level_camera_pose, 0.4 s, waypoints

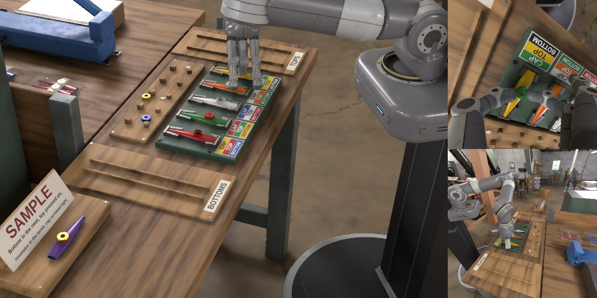R 54 952 1623, 1 99 -17, 10 -17 -98, 18, tips 0 -23 157, 30 98 175, 0 19 160, -30 95 176. Base. Camera 976, 0 60 80, 100 -1 0
R513738656501599483510483402018t500500500i500500500m500500500r500500500 B500500500

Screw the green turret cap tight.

R513738656501599483510483402027t500496500i500513492m500505500r500515492
